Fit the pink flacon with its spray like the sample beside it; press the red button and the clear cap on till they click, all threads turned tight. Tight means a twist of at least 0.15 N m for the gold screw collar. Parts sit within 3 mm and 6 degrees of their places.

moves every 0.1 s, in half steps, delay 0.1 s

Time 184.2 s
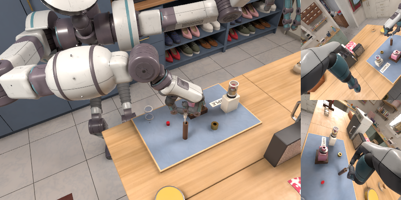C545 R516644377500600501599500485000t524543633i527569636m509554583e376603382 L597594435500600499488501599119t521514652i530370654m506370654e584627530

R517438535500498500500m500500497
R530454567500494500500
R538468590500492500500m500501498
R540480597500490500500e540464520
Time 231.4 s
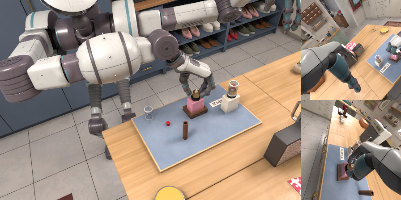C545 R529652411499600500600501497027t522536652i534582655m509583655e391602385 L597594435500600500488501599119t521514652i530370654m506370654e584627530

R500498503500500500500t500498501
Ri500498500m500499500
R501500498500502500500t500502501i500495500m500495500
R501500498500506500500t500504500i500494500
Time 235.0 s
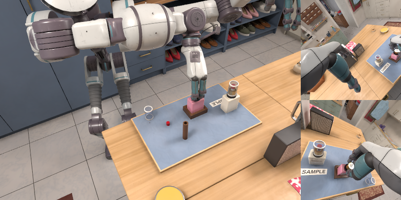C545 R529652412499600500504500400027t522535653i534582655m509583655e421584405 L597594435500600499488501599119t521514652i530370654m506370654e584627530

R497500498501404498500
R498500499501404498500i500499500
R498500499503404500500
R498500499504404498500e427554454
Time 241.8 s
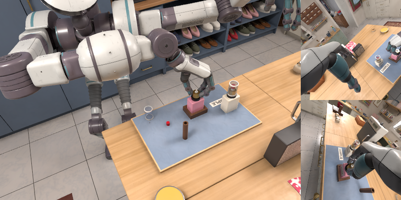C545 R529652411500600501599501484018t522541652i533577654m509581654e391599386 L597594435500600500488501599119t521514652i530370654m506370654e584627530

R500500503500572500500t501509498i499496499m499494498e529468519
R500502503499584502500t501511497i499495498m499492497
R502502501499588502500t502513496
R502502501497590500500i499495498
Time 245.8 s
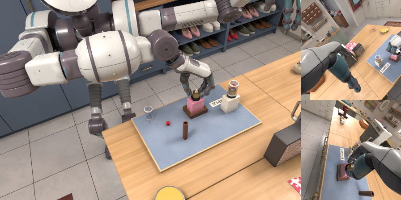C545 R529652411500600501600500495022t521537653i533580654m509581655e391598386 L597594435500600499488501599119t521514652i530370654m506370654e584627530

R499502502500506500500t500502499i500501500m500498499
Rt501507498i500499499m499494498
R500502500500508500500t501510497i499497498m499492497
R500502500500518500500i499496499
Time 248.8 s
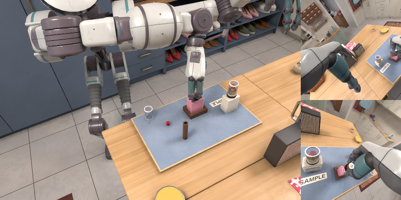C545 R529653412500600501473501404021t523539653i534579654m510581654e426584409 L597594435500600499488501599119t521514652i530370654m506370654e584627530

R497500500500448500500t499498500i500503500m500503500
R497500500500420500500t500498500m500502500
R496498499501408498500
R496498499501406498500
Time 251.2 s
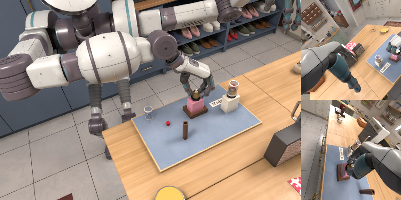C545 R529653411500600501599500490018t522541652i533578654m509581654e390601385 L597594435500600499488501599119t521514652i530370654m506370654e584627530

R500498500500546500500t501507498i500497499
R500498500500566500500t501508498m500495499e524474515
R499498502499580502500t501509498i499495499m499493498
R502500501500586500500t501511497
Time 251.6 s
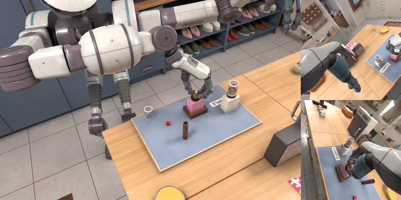C545 R529653411500600502589500454018t522541652i534578654m509581655e393595388 L597594435500600499488501599119t521514652i530370654m506370654e584627530

R502500501499590502500t501512496i499494498m499492497
R502500501499590502500t501513496i499493498
R502500501498590503500
R501500498499590504500t501514496m500492497
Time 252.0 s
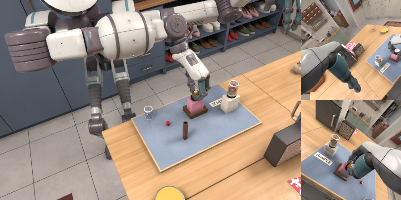C545 R529653412501600502543501410016t522542652i534577654m508580654e405585396 L597594435500600499488501599119t521514652i530370654m506370654e584627530

R500500500499590504500
R502500501499590504500
R502500501498564503500
R499500502498530503500
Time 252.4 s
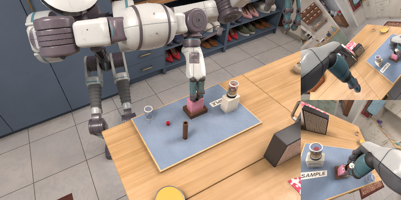C545 R530653412501600501481502402016t521542652i534577654m508580654e422583406 L597594435500600500488501599119t521514652i530370654m506370654e584627530

R497500500
hold
hold
R500500500500502500500t501512497m500493498
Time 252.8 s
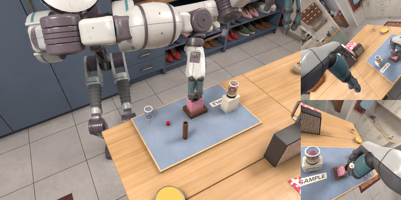C545 R529653412500600501474501403016t522542652i534577654m509580654e426583409 L597594435500600499488501599119t521514652i530370654m506370654e584627530

R500500500500506500500t500505499i499497499m500497499
R498500499502504501500t500499500i500501500m500500499
R498502499502498501500m500501500
R500502500500490500500i500501500
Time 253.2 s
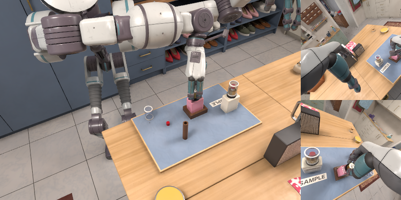C545 R529653412500600501472501404019t521540653i534577654m509581654e426583409 L597594435500600499488501599119t521514652i530370654m506370654e584627530

R499500502500478500500t500500499i500501500m500501500
R497500500500448500500t500498500i500502500m500502500
R496500499501420498500t500497500i500503500m500504500
R496498499500408497500t500497500i500503500m500503500
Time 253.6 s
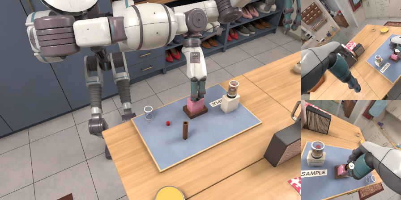C545 R530653412499600501499501400022t522539653i534580654m509583654e422582406 L597594435500600499488501599119t521514652i530370654m506370654e584627530

R496498499501404496500m500501500
R497500500501404498500t500499500m500498500
R498500499501404498500i500499500m500497500
R498500499502406497500
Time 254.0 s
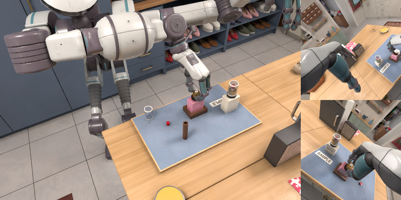C545 R529653412499600500562501422027t521536653i534583654m509584654e405586395 L597594435500600499488501599119t521514652i530370654m506370654e584627530

R497500498502410497500e436542463
R500500497502416497500t500499500e449528475
R501498498502420497500
R501500498502434497500
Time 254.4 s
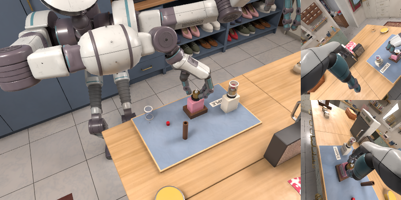C545 R529653411500600500596500474026t521536653i534582654m509582654e392594388 L597594435500600499488501599119t521514652i530370654m506370654e584627530

R500500497501462498500
hold
Rt500499500
hold
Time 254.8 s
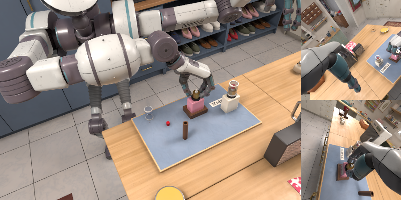C545 R529653411500600500600500497027t521535653i534582654m509582654e390602385 L597594435500600499488501599119t521514652i530370654m506370654e584627530

hold
R501502498503504500500t500499501
R500502500502506501500t500503501i499496500
R499500502500506500500
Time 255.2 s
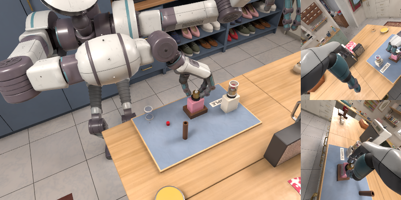C545 R529653411500600502600500495028t521534653i534581654m509582654e390603385 L597594435500600499488501599119t521514652i530370654m506370654e584627530

R500500503500506500500t500505500i500495500
Rt500502499i500500499m500499500
R500500500500506500500t501506498i499498499m500496499
R500500500500514500500t501511496i499496498m500493498
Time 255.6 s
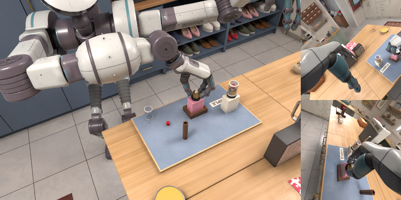C545 R529653411500600502600500492022t521539653i534579654m509582654e390601385 L597594435500600499488501599119t521514652i530370654m506370654e584627530

R499500502500526500500t501511497i499495499e500464510
R499500502500546500500t501507498i500496499m500496498e509468512
R500500503499566502500t501508498i499495499m500494498e524472515
R500500503499580502500t501510498i499495499m500493498
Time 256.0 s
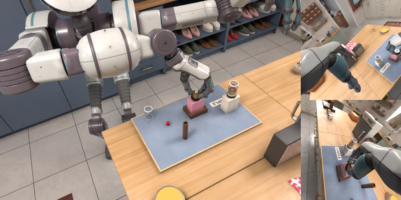C545 R529653411501600502594500467018t522541652i534578654m509581654e391596387 L597594435500600499488501599119t521514652i530370654m506370654e584627530

R502500501499586502500t501512497i499494499m500492498
R500500503499590502500
R500500503499590502500i499494498
R502502501498590503500
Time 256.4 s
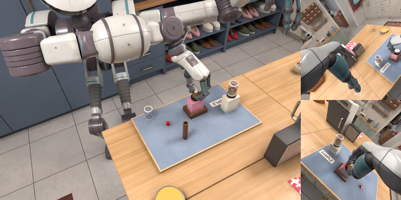C545 R529653412501600502557501418017t522541652i534577654m509581654e401587393 L597594435500600500488501599119t521514652i530370654m506370654e584627530

R503502500499590504500
R502502501499592504500
R500502500499590504500
R499502502498564503500
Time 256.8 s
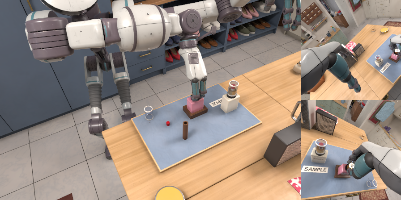C545 R529653412502600502495502400017t521541652i534577654m509580654e418582404 L597594435500600500488501599119t521514652i530370654m506370654e584627530

R499502502498530503500
hold
hold
hold
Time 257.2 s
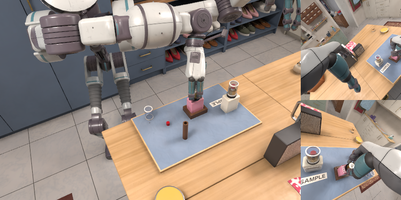C545 R529653412501600501474501403017t522541652i534577654m509580654e426582409 L597594435500600499488501599119t521514652i530370654m506370654e584627530

hold
R499502502502502501500t501508498i499496499m500495498
R499502502502504501500t500502500i500499500m500498500
Rt500499500i500501500m500501500
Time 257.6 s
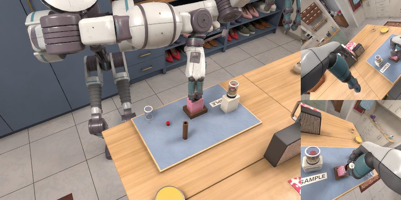C545 R529653412501600501473501404018t521541653i534577654m509581655e426582409 L597594435500600499488501599119t521514652i530370654m506370654e584627530

R499502502500500500500
R499502502500490500500t500499500i500501500m500501500
R497502500500478500500i500501500m500501500
R497500500500450500500t500497500i500503500m500503500
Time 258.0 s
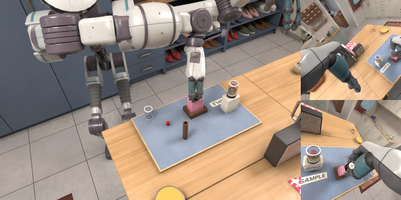C545 R529653412500600501480501402022t522539653i534579654m509582655e425582408 L597594435500600499488501599119t521514652i530370654m506370654e584627530

R497500498501422498500
R496500499501406498500m500501500
R496500499501402498500m500499500
R497498500501402498500
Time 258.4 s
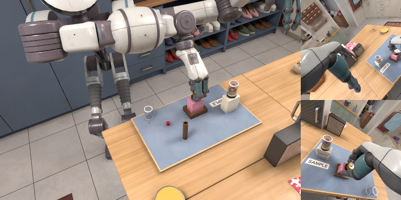C545 R529653412500600501532501405026t521537653i534582654m509584655e414583401 L597594435500600499488501599119t521514652i530370654m506370654e584627530

R498498499501404498500
R497500498502408497500
R497500498502410497500e436544463
R500500497502414497500t500499500i500499500e451526476
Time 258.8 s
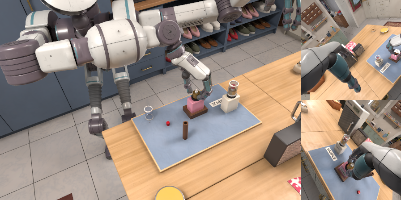C545 R529653412499600501584501446026t521537653i534582654m509583655e397591390 L597594435500600499488501599119t521514652i530370654m506370654e584627530

R500498497502420497500
R501498498502434497500
R500500497502462497500
hold
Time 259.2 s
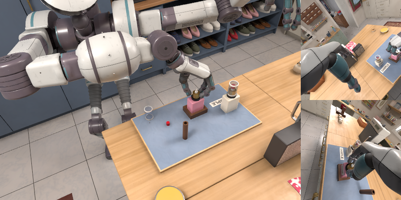C545 R529653411500600501600500495026t521536653i534581654m509584655e390600385 L597594435500600499488501599119t521514652i530370654m506370654e584627530

Rt500499500
Rt500498500i500501500
hold
Rt500500501m500498500
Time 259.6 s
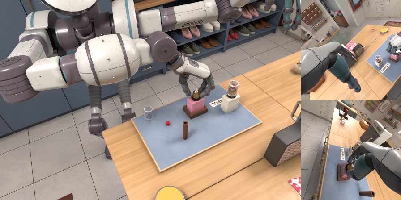C545 R529653411501600501600499497028t521534653i534582654m509583655e390602385 L597594435500600499488501599119t521514652i530370654m506370654e584627530

R500500500500502500500t500504501i500497501m500495500
R502500501499506502500m500494500
R502500501499508502500t500506499i500496500m500499499
Rt500505499i500494499
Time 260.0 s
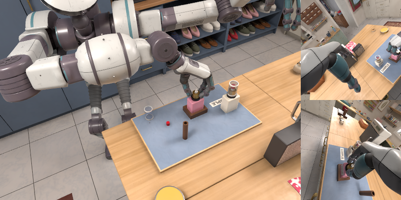C545 R529653411500600501600500494021t521538654i534579655m509580655e390601385 L597594435500600499488501599119t521514652i530370654m506370654e584627530

R500498500500504500500t501507498i499496499m500496498
R498498499500504500500t502514496i498493498m499490497
R499498502500512500500t502521493i498490497m499487496
R499496502500522500500
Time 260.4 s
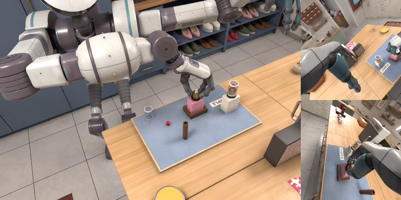C545 R529653411500600501600500491017t521541653i533577654m509579654e390600385 L597594435500600499488501599119t521514652i530370654m506370654e584627530

R500498503500542500500t502522492i498489496m500488495e511466513
R502498501500562500500t502523492e518474513
R500498503500576500500t503524491i498489496m499487495
R502498501499586502500t503527490i498487496m499486495
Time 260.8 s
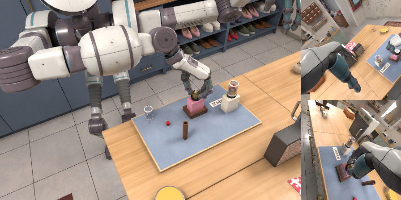C545 R529653412501600502590500457016t521541653i533576654m509579654e392595387 L597594435500600500488501599119t521514652i530370654m506370654e584627530

R500498503499590502500t503529489m499485494
R502498504499592502500t503528489
R502498501499576502500i498486495
R502498501498542503500
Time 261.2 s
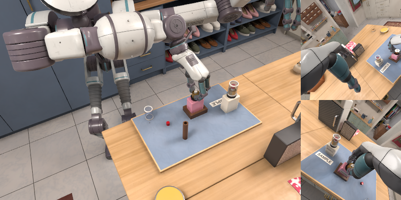C545 R529653412501600502547501412016t521542653i534577654m509579654e404585396 L597594435500600499488501599119t521514652i530370654m506370654e584627530

Rt503526490i498487495
hold
hold
hold
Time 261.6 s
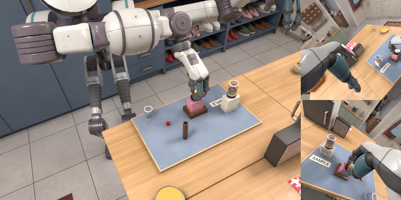C545 R529653412500600501537501407015t522542653i534576654m509579654e410582399 L597594435500600500488501599119t521514652i530370654m506370654e584627530

hold
R499496502
R499496502
hold
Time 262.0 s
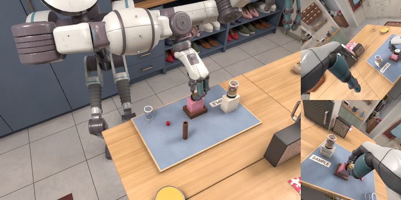C545 R529653412500600501537501407015t522542653i534576654m509579654e410582399 L597594435500600499488501599119t521514652i530370654m506370654e584627530

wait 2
R500498500500504500500t501515495i499493498m500492497
R500498500500506500500t500501500i500499500m500499500
Rt500499500i500501500m500501500
R499498502500498500500
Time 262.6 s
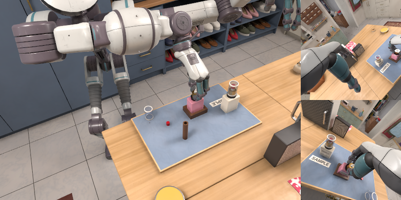C545 R529653412500600501535501406017t521541653i535576654m509579655e410582400 L597594435500600499488501599119t521514652i530370654m506370654e584627530

R499498502500490500500t500500499i500501500m500501500
R500498500500478500500i500501500
R498498499501446498500t500496500i500504500m500504500
R497500498501416498500m500504499
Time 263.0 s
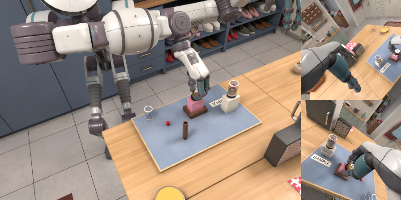C545 R529653412500600501542500409021t521539652i535579655m509581655e408582398 L597594435500600499488501599119t521514652i530370654m506370654e584627530

R494500498501408498500m500504499
R497500498501410498500i499500500m500501500e437544461
R500502500501414498500t500498500i499500500m500499500e450530473
R501500498501420498500m500497500
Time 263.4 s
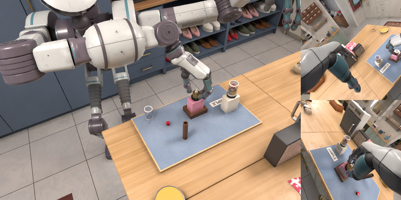C545 R529653412500600500587501451028t521536653i534582654m509586654e395591390 L596594435500600499488501599119t521514652i530370654m506370654e584627530

R501500498501426498500t500498500i500501500m500498500
R500500497504452498500
R500502497504480498500
hold
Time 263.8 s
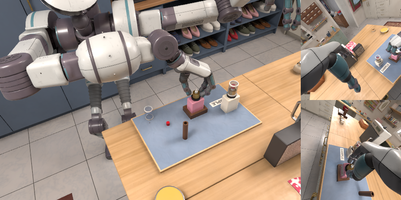C545 R529652411500600500600500498029t521534653i534582654m509583654e391601385 L597594435500600499488501599119t521514652i530370654m506370654e584627530

hold
hold
hold
hold
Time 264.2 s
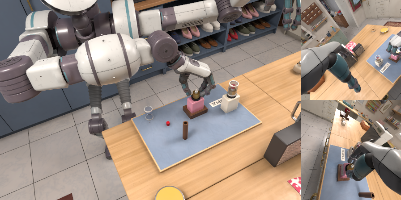C545 R529652412501600501600499500029t521534653i534583654m509583654e390602385 L597594435500600499488501599119t521514652i530370654m506370654e584627530

R498504499
hold
hold
hold
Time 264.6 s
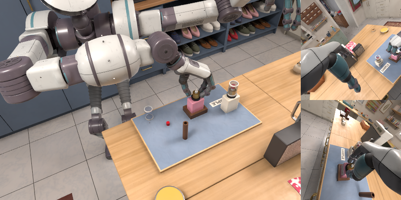C545 R529653411501600501600499500029t521534653i534583654m509583654e390603385 L597594435500600499488501599119t521514652i530370654m506370654e584627530

R501500498499504502500t500502500i500498500m500497500
R501500498499506502500t500504500i500496500m500495500
R502500501500506500500i500496500
R499500502500506500500i500496500m500499500
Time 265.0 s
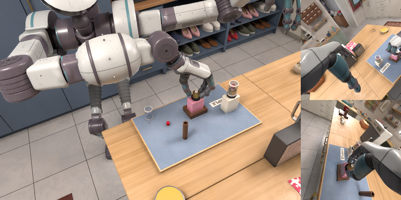C545 R529653411500600501600500497024t521536653i534580654m509581655e390602385 L597594435500600499488501599119t521514652i530370654m506370654e584627530

Rt500503500i500495500m500501500
R500498500500506500500
R500500500500514500500t500503501i500501500
R500500500500520500500t500499500i499499499m500499499
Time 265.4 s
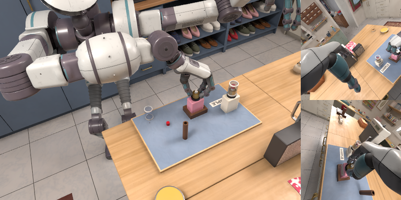C545 R529653411500600501600500492020t521538653i534577655m509581655e390601385 L597594435500600499488501599119t521514652i530370654m506370654e584627530

R499500502500520500500t501510497i498493498m500494498e501472508
R500500500500514500500t502520493i498486496m500489496
Ri498488496
Rt503519494i498489497m499490497
